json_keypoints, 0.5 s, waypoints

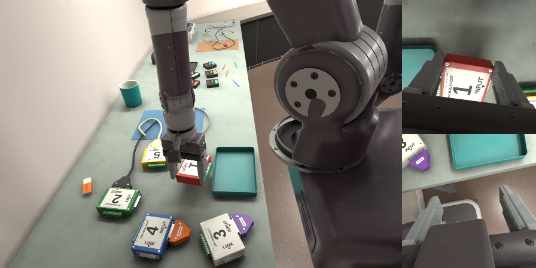R 226 159 138, 2 58 -81, 100 -3 0, 86. L 213 428 69, -6 2 -100, 23 97 0, 69. Camera -245 310 555, 79 12 -61, 8 -99 -10
{"right": {"points": [223.8, 89.2, 235.7, 172.9, 160.4, 137.9, 278.8, 157.1, 137.8]}, "left": {"points": [220.1, 426.4, 188.7, 223.2, 471.8, 68.9, 202.9, 384.7, 68.8]}}

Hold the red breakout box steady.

{"left": {"points": [228.0, 385.6, 191.1, 251.7, 418.5, 71.2, 193.9, 362.8, 71.4]}}
